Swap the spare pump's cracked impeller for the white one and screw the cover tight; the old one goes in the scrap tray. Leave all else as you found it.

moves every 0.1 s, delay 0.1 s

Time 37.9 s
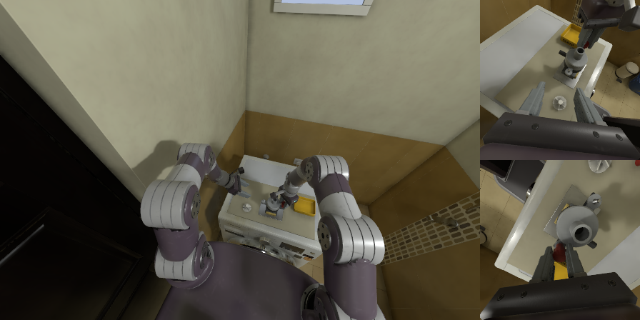C548 R564709348500600499443501582025e564593317 L516694361569572506509500400057e474592329

R502502503500444500500
R502502503500444500500
R502502503500444500500
R501502503501444500500 L501502502
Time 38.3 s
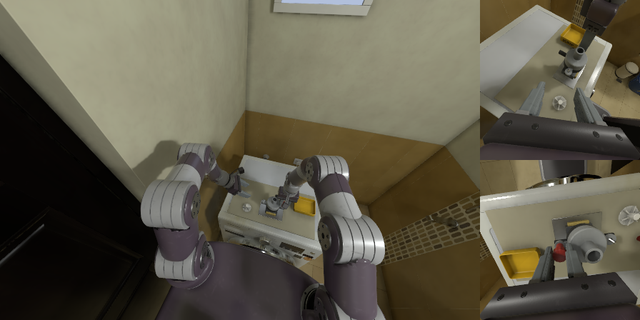C548 R564709348500600499401500514025e564593317 L516694361569572506509500400057e474592329

R501502503501444500500
R501502503500444500500
R501502503501444500500
R501502503501444501500
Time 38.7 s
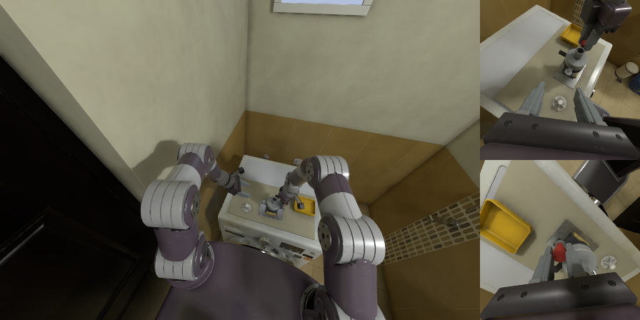C548 R564709348500600499422499437025e563593317 L515694361569572506509500400057e474592329

R500502503500444500500
R500502503501444500500
R500502502501444501500
R500502502500444501500
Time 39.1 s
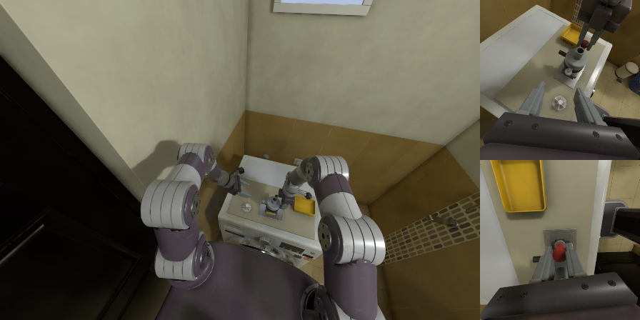C548 R564709348500600499494499400025e563593317 L515694361569572506509500400057e474592329

R500502502500444501500
R500502502501445501500
R500502502501444501500
R500503502500448501510
